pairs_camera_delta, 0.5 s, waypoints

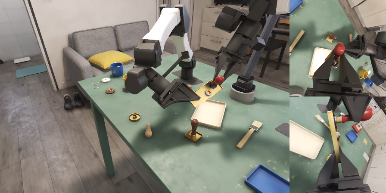R 168 3 604, 76 63 -16, -6 -17 -98, 8. L 221 -50 556, -47 85 23, -85 -51 12, 18. Camera 450, -5 -86 -51

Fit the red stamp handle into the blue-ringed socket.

R: position x=+0 y=+2 z=+2 rotation rx=+0.0 ry=+0.1 rz=-0.2 grip=-5 | L: position x=+0 y=+2 z=+4 rotation rx=-0.8 ry=+0.7 rz=-0.6 grip=-10
